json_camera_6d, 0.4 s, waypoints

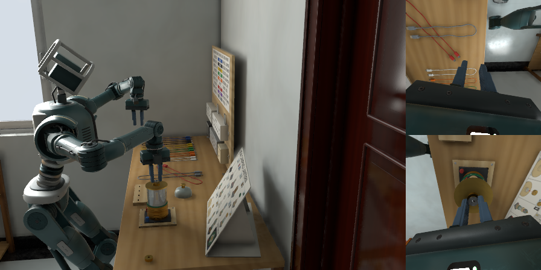R -188 176 1619, 1 96 28, 93 -11 35, 21. L -329 -61 2056, 1 96 29, -99 -3 14, 27. Base. Camera 805, -1 -96 -29
{"right": {"position": [-0.188, 0.176, 1.619], "rotation": [-0.367, -0.260, 0.893, 0.930, -0.114, 0.349], "gripper": 0.021}, "left": {"position": [-0.329, -0.061, 2.056], "rotation": [-0.144, 0.287, -0.947, -0.990, -0.033, 0.140], "gripper": 0.027}, "base": [0.000, 0.000, 0.000]}

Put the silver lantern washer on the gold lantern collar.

{"right": {"position": [-0.188, 0.183, 1.621], "rotation": [-0.370, -0.259, 0.892, 0.929, -0.116, 0.351], "gripper": 0.013}, "left": {"position": [-0.330, -0.061, 2.056], "rotation": [-0.143, 0.286, -0.947, -0.990, -0.033, 0.140], "gripper": 0.027}, "base": [0.000, 0.000, 0.000]}
